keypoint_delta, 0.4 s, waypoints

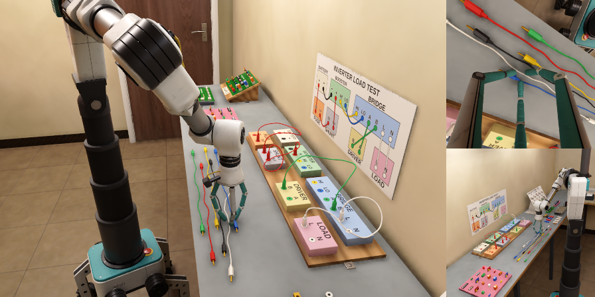R 10 687 821, 0 100 0, -14 0 99, 23, tips 0 -18 200, 15 9 199, -15 9 199. Base. Camera 703, -1 47 88, 100 2 0

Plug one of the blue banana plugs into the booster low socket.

R513500502501501496500501504t500500500i500500500m500500500 B500500500
